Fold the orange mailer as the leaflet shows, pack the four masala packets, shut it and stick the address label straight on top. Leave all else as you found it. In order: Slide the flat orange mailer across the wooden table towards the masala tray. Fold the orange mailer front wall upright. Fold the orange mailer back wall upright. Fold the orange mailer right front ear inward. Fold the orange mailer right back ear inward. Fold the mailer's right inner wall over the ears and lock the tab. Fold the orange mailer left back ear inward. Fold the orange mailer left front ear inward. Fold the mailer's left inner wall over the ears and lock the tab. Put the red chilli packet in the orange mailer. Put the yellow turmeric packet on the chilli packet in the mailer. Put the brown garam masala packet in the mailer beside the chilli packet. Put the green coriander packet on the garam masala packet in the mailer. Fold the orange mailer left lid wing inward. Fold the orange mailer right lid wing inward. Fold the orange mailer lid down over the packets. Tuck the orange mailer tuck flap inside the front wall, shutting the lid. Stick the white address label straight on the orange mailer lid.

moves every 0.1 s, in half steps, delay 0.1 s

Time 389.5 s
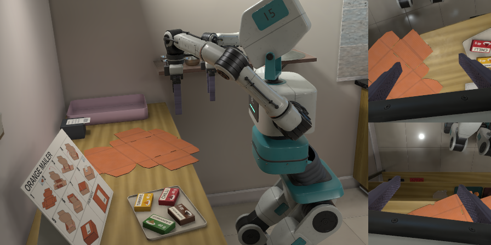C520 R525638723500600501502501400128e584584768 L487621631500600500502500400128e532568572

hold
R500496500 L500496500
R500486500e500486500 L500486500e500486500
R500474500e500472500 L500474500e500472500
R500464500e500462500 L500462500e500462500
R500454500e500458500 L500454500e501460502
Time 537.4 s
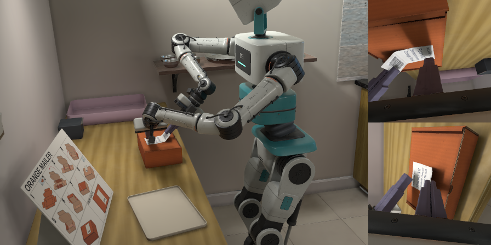C520 R472662671432571483569570517000e491578742 L452664666483565574403501477000e530621581

L500518500
hold
hold
R500502500
hold
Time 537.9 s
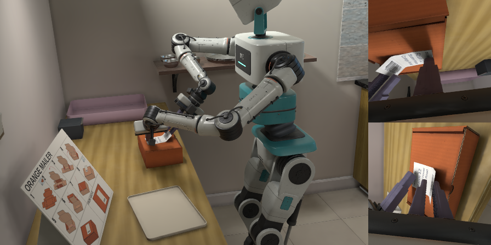C520 R472662671432571483569570517014e491578742 L452665666482564575403500477000e530622581

R500500500
R511496504e500492497
R524492506e500490494
R527492506
R527492506
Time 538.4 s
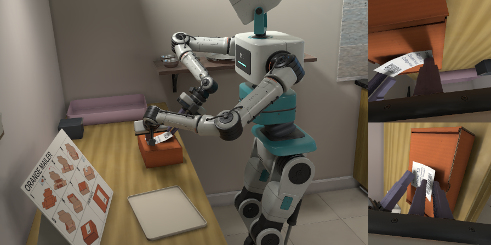C520 R475661672432571483569570517014e491577741 L452665666482564575403500477000e530622581

hold
R504498502
R500500500
hold
R497502503499500498486
R486504517492496488500
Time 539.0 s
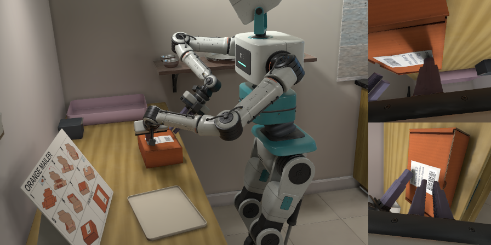C520 R478660672432571483569570516014e491577741 L452665666482564575403500477000e530622581

R474506534486492478500
R469508543482490473500
R470508542482490473500
R472510535486492478500
R474516525488494484500
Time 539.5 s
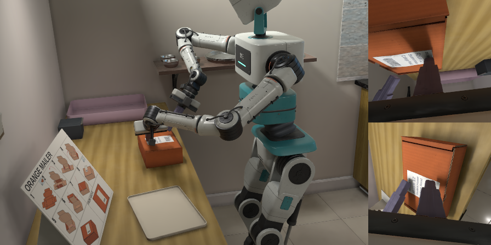C520 R471662682449580469581557513000e500574771 L452665666482564575403500477000e531622581

R476526515492496491500
R481530509e501510504 L503508497
R490522504e496502495 L517508501
R496510501502500499500e497502497 L534508505
L539508506
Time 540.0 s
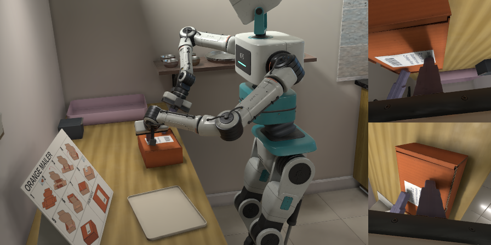C520 R466666685455581463584553513000e501575774 L453665666482564575403500477000e531623580

L541508507
L539508508e517502477
L539508508e517500477
L541508507e517502480
L541508507
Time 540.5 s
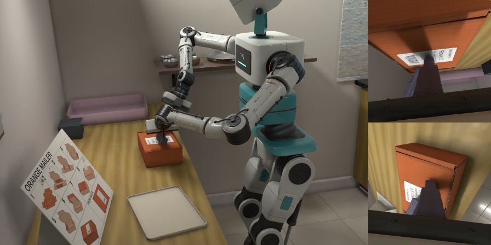C520 R466667685455582463584552513000e501575774 L464666669482564575403500476000e537624574

L539508508
L538508507
L524508503
R497504503 L510502499
R495482510e510500518 L504476489
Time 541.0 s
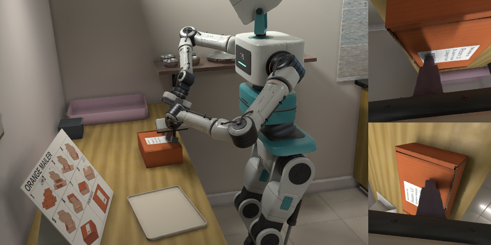C520 R466667685455582463584552514000e501575774 L473666671482564575403500476000e541625570

R493458519499500498540e524490537 L503448473497500497540
R491448532493500492540e539484554 L508442448492498497540
R487454543488498486540e551494565 L510458423488498495540
R481464554483498483540e560506569 L508468408486498493540
R477470559480496480540e563518570 L507472404485496492540
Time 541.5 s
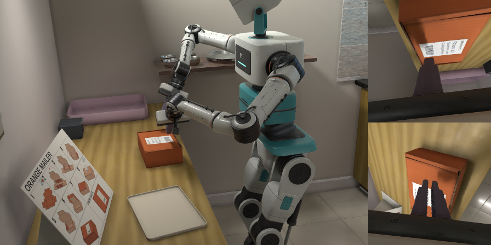C520 R464656693462582458588546511030e513574790 L475655657483570570403501475015e544615561

R480470562479496479520e558526558 L507472404485496492534
R480470562479496479500e550520542 L508472403485498492500
R480470562479496479500 L508474403484496490500
R482470555480496480500 L506474410485496492500e516462478
R491482532487496488500 L504484446490498495500e511472488
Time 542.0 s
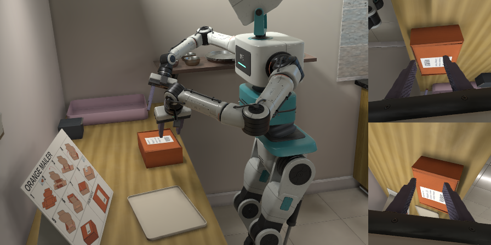C520 R458648709477579443595532506060e525579800 L477648633486579559404505471060e549608554

R498496510 L503498482
hold
hold
hold
hold
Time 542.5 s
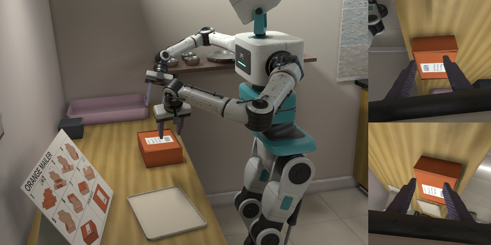C520 R457646713482576438596527506060e526579801 L477646625487582556405505470060e551604552

hold
hold
hold
hold
hold
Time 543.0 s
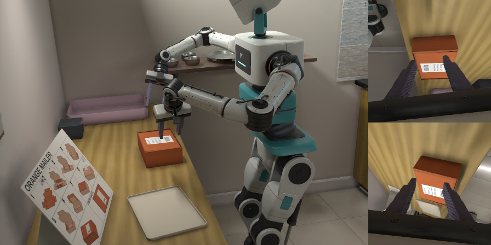C520 R457646713482576438596527506060e526579801 L477646626487582556405505470060e551604552

done
